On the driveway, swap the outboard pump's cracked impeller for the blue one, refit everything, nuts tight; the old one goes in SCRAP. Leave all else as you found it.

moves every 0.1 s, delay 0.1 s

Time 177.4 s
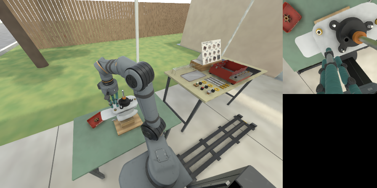C542 R453631361500600500565500576028e500548325

hold
hold
R500500500500500500500
hold
R499501500
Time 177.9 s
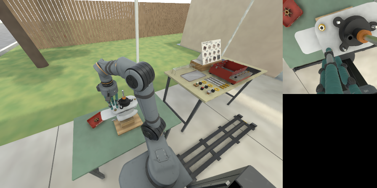C542 R453631359500600500561500579028e500548325

R499505500e502502503
R500510500
R501513500
R500515500
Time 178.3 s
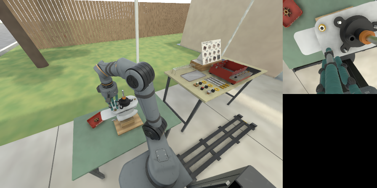C542 R452635359500600500561500579028e500549326

R500513500
R500510500
R500506500
R500502500
